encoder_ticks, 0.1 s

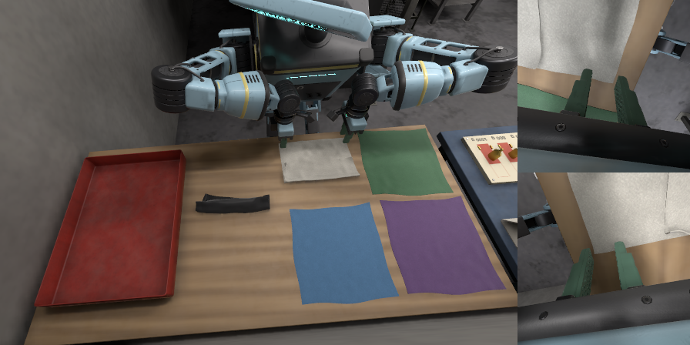R joints 148 32 -106 139 -77 73 11, 320 -110 886, 0 0 -100, 100 0 0, 28. L joints 143 35 -103 140 -80 76 12, 319 118 883, 1 -1 -100, -100 -1 -1, 29. Torso joints 326. Base. Camera 863 -209 1597, -51 0 -86, 7 100 -4
3727,2416,841,3625,1170,2879,2176,28,3680,2450,879,3641,1143,2918,2187,29,326,0,0,2048

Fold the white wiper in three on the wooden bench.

3713,2412,829,3624,1148,2872,2182,28,3668,2449,867,3642,1122,2913,2190,29,326,0,0,2048
